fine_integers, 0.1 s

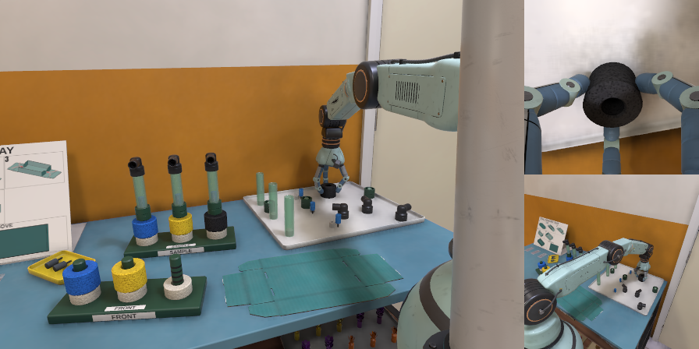R 638 -313 37, 6 -3 -100, 86 51 4, 51, tips 0 -32 147, 29 17 147, -30 18 146. Base. Camera -154 449 406, 82 -50 -28, -53 -85 -3
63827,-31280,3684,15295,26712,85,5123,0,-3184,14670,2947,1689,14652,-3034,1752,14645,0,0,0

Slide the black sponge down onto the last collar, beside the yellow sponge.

63765,-31202,5184,15295,26712,83,3607,0,-2787,14520,2452,1368,14499,-2511,1505,14466,0,-12,0
